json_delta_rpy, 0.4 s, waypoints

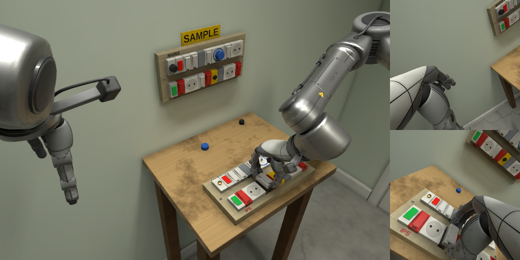R 452 -72 65, 0 1 -100, 100 -2 0, 40, tips 14 23 134, 26 78 135, 8 79 135, -11 47 60. L 502 364 315, 0 0 -100, -100 0 0, 104, tips 9 10 133, 25 -112 135, 6 -113 135, -11 -113 131. Base. Camera 140 355 605, 67 -43 -60, -56 -83 -2

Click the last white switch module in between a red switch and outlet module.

{"right": {"position": {"x": -0.9, "y": 0.2, "z": -24.2}, "rotation": {"roll": 0.0, "pitch": -0.1, "yaw": -0.1}, "grip": 0.24, "thumb": {"thumb_x": 3.0, "thumb_y": 32.0, "thumb_z": -10.1}, "index": {"index_x": -2.8, "index_y": -17.4, "index_z": -4.9}, "middle": {"middle_x": -1.1, "middle_y": -16.7, "middle_z": -5.7}, "ring": {"ring_x": 0.0, "ring_y": 0.1, "ring_z": 0.0}}, "left": {"position": {"x": 0.3, "y": 0.4, "z": -0.3}, "rotation": {"roll": 0.0, "pitch": 0.1, "yaw": 0.0}}, "base": {"forward": 0.1, "left": 0.2, "turn_left": 0.0}}
